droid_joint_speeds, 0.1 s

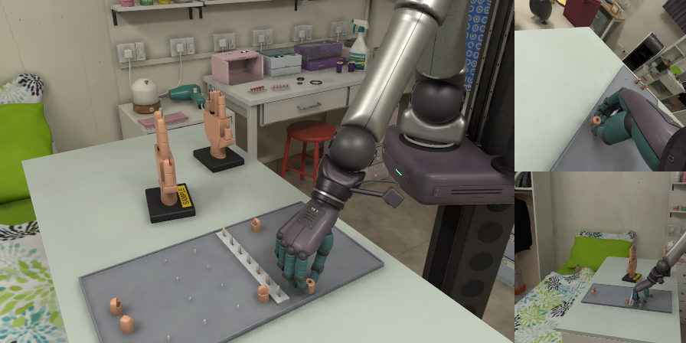R joints -56 33 -11 113 -28 -2 37, 400 373 30, -1 0 -100, 76 65 -1, 10, tips 15 33 124, 21 60 126, 4 54 125, -13 51 122, -28 54 109. Torso joints 617. Base. Camera 503 921 528, -3 -89 -46, -100 3 0

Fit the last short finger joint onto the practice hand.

[0.53, -0.39, 0.50, 0.06, -0.13, 0.33, -0.15, 1.00, 0.000, 0.000, 0.000, 0.000, 0.000, 0.000, 0.000, 0.000, 0.000, 0.000, 0.000, 0.000, 0.000, 0.000, 0.000, 0.000, 0.000, 0.000, 0.00]
